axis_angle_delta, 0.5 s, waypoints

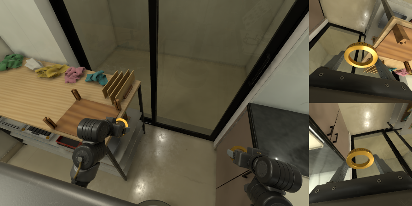R 424 -271 189, 56 0 -83, -1 100 0, 75. L 423 271 188, 56 0 -83, 0 100 0, 91. Base. Camera 129 19 770, 63 16 -76, 25 -97 0

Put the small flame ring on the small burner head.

right position: -0.3 -0.1 0.2; rotation: -0.06 -1.00 -0.03 0.2; gripper: 6.9
left position: -0.3 0.0 0.2; rotation: -0.11 -0.99 -0.01 0.2; gripper: 8.5
base: -5.6 0.0 -0.2
